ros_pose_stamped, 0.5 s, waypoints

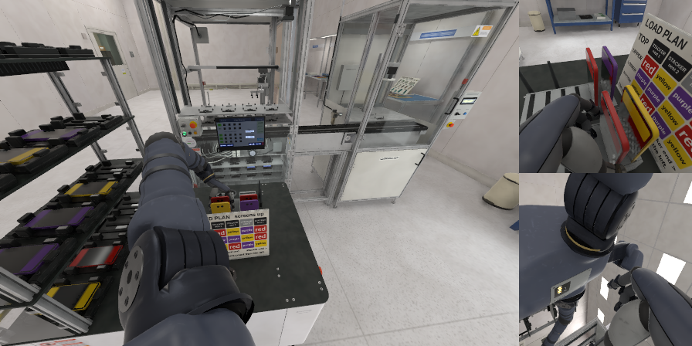R 227 -143 354, -14 98 -15, -59 4 80, 70, tips 15 -12 123, 15 101 125, 6 43 74, -10 40 66, -21 39 60. L 248 613 86, -34 -50 -80, -89 44 10, 50, tips 15 -4 125, 15 -93 125, 6 -44 74, -10 -41 66, -22 -39 59. Base. Head 57 34. Camera 99 74 643, 44 69 -57, 84 -54 0
right_pose: {position: {x: 0.2274, y: -0.1430, z: 0.3536}, orientation: {x: -0.282, y: 0.705, z: 0.633, w: 0.155}}
right_gripper: {position: 0.0697}
right_thumb: {thumb_x: 0.0150, thumb_y: -0.0124, thumb_z: 0.1229}
right_index: {index_x: 0.0150, index_y: 0.1013, index_z: 0.1251}
right_middle: {middle_x: 0.0064, middle_y: 0.0432, middle_z: 0.0739}
right_ring: {ring_x: -0.0098, ring_y: 0.0404, ring_z: 0.0660}
right_little: {little_x: -0.0210, little_y: 0.0388, little_z: 0.0598}
left_pose: {position: {x: 0.2480, y: 0.6133, z: 0.0863}, orientation: {x: 0.516, y: -0.795, z: 0.126, w: 0.294}}
left_gripper: {position: 0.0495}
left_thumb: {thumb_x: 0.0152, thumb_y: -0.0037, thumb_z: 0.1248}
left_index: {index_x: 0.0151, index_y: -0.0930, index_z: 0.1254}
left_middle: {middle_x: 0.0065, middle_y: -0.0435, middle_z: 0.0740}
left_ring: {ring_x: -0.0101, ring_y: -0.0405, ring_z: 0.0657}
left_little: {little_x: -0.0217, little_y: -0.0388, little_z: 0.0593}
base: {forward: 0.0000, left: 0.0000, turn_left: 0.000}
head: {pan: 1.001, tilt: 0.601}

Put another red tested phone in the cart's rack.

right_pose: {position: {x: 0.2268, y: -0.1427, z: 0.3534}, orientation: {x: -0.282, y: 0.705, z: 0.633, w: 0.155}}
right_gripper: {position: 0.0695}
right_thumb: {thumb_x: 0.0149, thumb_y: -0.0126, thumb_z: 0.1236}
right_index: {index_x: 0.0150, index_y: 0.1055, index_z: 0.1234}
right_middle: {middle_x: 0.0064, middle_y: 0.0435, middle_z: 0.0730}
right_ring: {ring_x: -0.0099, ring_y: 0.0404, ring_z: 0.0650}
right_little: {little_x: -0.0208, little_y: 0.0388, little_z: 0.0598}
left_pose: {position: {x: 0.2468, y: 0.6139, z: 0.0861}, orientation: {x: 0.515, y: -0.795, z: 0.126, w: 0.293}}
left_gripper: {position: 0.0300}
left_thumb: {thumb_x: 0.0162, thumb_y: -0.0236, thumb_z: 0.1236}
left_index: {index_x: 0.0161, index_y: -0.0761, index_z: 0.1272}
left_middle: {middle_x: 0.0065, middle_y: -0.0435, middle_z: 0.0710}
left_ring: {ring_x: -0.0101, ring_y: -0.0405, ring_z: 0.0627}
left_little: {little_x: -0.0207, little_y: -0.0398, little_z: 0.0563}
base: {forward: 0.0001, left: 0.0000, turn_left: 0.000}
